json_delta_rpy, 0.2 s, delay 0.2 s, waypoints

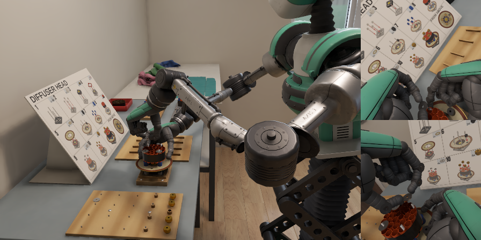R 526 91 878, 2 86 -50, 100 -2 2, 46, tips 18 5 125, 15 89 125, 6 44 74, -10 40 66, -21 39 59. L 547 98 931, 0 0 -100, -90 44 0, 5, tips 18 -32 107, 19 -60 108, 6 -45 64, -10 -41 58, -21 -41 53. Base. Camera 375 927 1296, 8 -94 -34, -100 -8 -2

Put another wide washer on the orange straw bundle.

{"right": {"position": {"x": 0.4, "y": -0.2, "z": -4.4}, "rotation": {"roll": -0.3, "pitch": 0.7, "yaw": 0.5}, "grip": 0.47, "thumb": {"thumb_x": -2.0, "thumb_y": 0.3, "thumb_z": -0.6}, "index": {"index_x": -1.8, "index_y": -1.2, "index_z": 0.3}, "middle": {"middle_x": 0.0, "middle_y": 0.0, "middle_z": 0.1}, "ring": {"ring_x": 0.0, "ring_y": -0.1, "ring_z": 0.0}, "little": {"little_x": 0.6, "little_y": 0.0, "little_z": -1.3}}, "left": {"position": {"x": 2.1, "y": 0.9, "z": -15.6}, "rotation": {"roll": 0.0, "pitch": 0.0, "yaw": 0.6}, "grip": 0.00, "thumb": {"thumb_x": 0.2, "thumb_y": -2.3, "thumb_z": -1.9}, "index": {"index_x": 0.6, "index_y": 4.1, "index_z": -1.9}, "middle": {"middle_x": 0.0, "middle_y": -0.1, "middle_z": 0.0}, "ring": {"ring_x": -0.1, "ring_y": 0.9, "ring_z": 0.8}, "little": {"little_x": 1.0, "little_y": 1.0, "little_z": 1.1}}, "base": {"forward": 0.1, "left": -0.7, "turn_left": 0.0}}
